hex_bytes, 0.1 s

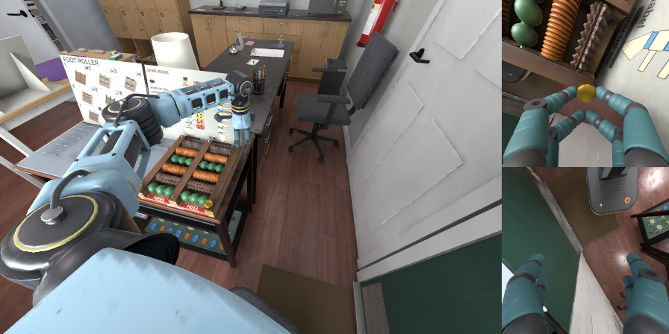R 396 286 -23, 0 100 0, -74 0 67, 112, tips 19 -66 131, 19 66 131, -19 66 131, -19 -66 131. L -36 462 543, -1 100 0, -13 -1 99, 21, tips 19 20 131, 19 -17 131, -19 -6 128, -19 7 128. Base. Head 33 49. Camera 550, 0 75 66, 100 0 0

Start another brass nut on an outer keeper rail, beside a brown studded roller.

8008008008008008000008008008008008008008008008008008008007FE801818800800800F10800800800800800800800800800800800800800800800800800
